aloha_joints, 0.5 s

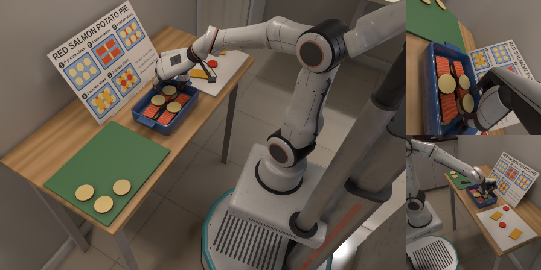R joints 27 -4 126 46 37 -119, 563 -141 58, 25 -25 -94, 82 57 6, 38, tips 21 25 176, 21 108 178, 9 62 105, -14 58 90, -30 55 83. Torso joints 391. Base. Camera 97 678 909, 23 -59 -77, -92 -39 3
[0.464, -0.075, 2.207, 0.795, 0.654, -2.075, 0.28, 0.021, 0.025, 0.176, 0.021, 0.108, 0.178, 0.009, 0.062, 0.105, -0.014, 0.058, 0.090, -0.030, 0.055, 0.083, 0.391, 0.000, 0.000, 0.000]

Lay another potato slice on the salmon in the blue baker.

[0.462, -0.095, 2.186, 0.734, 0.682, -2.019, 0.29, 0.021, 0.025, 0.176, 0.021, 0.108, 0.178, 0.009, 0.062, 0.105, -0.014, 0.057, 0.094, -0.030, 0.055, 0.084, 0.391, 0.000, 0.000, 0.000]
